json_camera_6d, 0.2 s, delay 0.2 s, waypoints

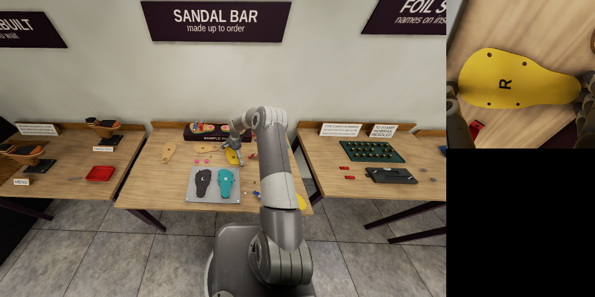R 74 43 1112, -1 65 76, -50 -66 56, 152, tips 0 -111 163, 30 107 167, 0 108 167, -30 107 167. Base. Camera 1701, 0 -65 -76
{"arm": {"position": [0.074, 0.043, 1.112], "rotation": [-0.865, 0.379, -0.329, -0.502, -0.662, 0.556], "gripper": 0.152, "thumb": [0.000, -0.111, 0.163], "index": [0.030, 0.107, 0.167], "middle": [0.000, 0.108, 0.167], "ring": [-0.030, 0.107, 0.167]}, "base": [0.000, 0.000, 0.000]}

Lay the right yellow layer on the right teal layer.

{"arm": {"position": [0.074, 0.037, 1.105], "rotation": [-0.865, 0.383, -0.324, -0.502, -0.656, 0.563], "gripper": 0.152, "thumb": [0.000, -0.104, 0.168], "index": [0.030, 0.104, 0.169], "middle": [0.000, 0.103, 0.169], "ring": [-0.030, 0.105, 0.169]}, "base": [0.001, 0.000, 0.001]}
